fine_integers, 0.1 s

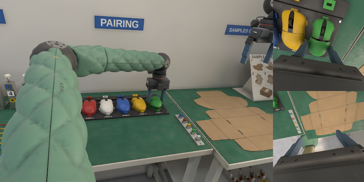R 644 -439 332, 0 0 -100, 0 -100 0, 110. L 862 -127 49, 0 1 -100, -4 -100 0, 64. Base. Camera 123 217 494, 85 -27 -45, -26 -96 8
64399,-43909,33178,-31397,-13,25,11000,86153,-12708,4932,-31360,603,71,6437,0,0,0

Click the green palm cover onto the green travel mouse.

64427,-43878,33172,-31390,-13,39,11000,86177,-12695,4053,-31354,604,78,5403,3,3,7
